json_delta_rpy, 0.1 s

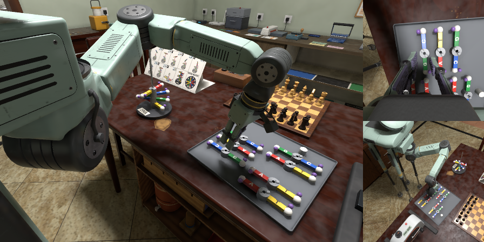R 583 -189 85, 9 24 -97, 92 -38 -1, 29. Base. Camera 107 -290 461, 72 42 -56, 51 -86 1

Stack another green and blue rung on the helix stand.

{"arm": {"position": {"x": -0.8, "y": -5.6, "z": -1.0}, "rotation": {"roll": 0.0, "pitch": 0.2, "yaw": 1.1}}}
